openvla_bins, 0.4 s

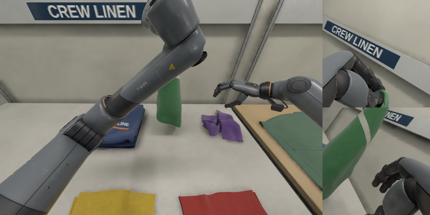R 273 -35 541, -40 47 78, -64 -76 13, 52, tips 17 13 123, 27 81 124, 6 81 124, -16 81 121. L 18 -280 398, 40 -26 88, 82 53 -22, 0, tips 14 -38 124, 24 -51 125, 6 -54 126, -13 -48 121. Base. Head -5 36. Camera 1338, 0 -81 -59

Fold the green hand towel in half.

128 128 128 128 128 128 139 128 128 128 128 128 128 128 128 128 128 128 128 128 128 128 128 128 128 0 128 128 128 128 128 128 128 128 128 128 128 128 128 128 128 128 128
